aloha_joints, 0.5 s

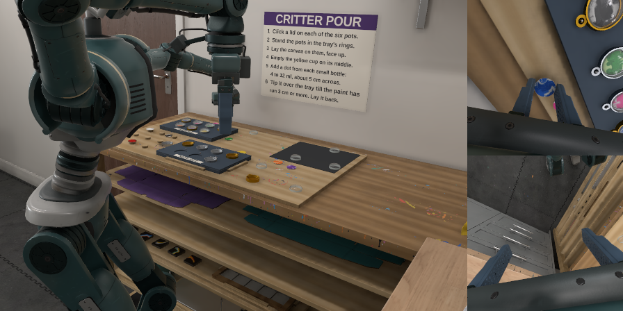R joints -11 129 34 122 -48 85 -135, 325 -261 302, 0 0 -100, 0 100 0, 110. L joints 92 75 -119 39 -68 74 -118, 363 720 36, 1 -1 -100, -98 -20 -1, 31. Torso joints 413. Base. Camera 300 -1020 500, 5 94 -34, 100 -5 2
[1.600, 1.310, -2.068, 0.685, -1.183, 1.284, -2.055, 0.28, -0.183, 2.246, 0.591, 2.129, -0.836, 1.478, -2.349, 1.00, 0.413, 0.000, 0.000, 0.000]

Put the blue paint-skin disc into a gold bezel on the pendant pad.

[1.870, 1.661, -1.984, 1.379, -1.574, 1.452, -1.258, 0.25, -0.183, 2.245, 0.590, 2.129, -0.836, 1.479, -2.350, 1.00, 0.413, 0.000, 0.000, 0.000]
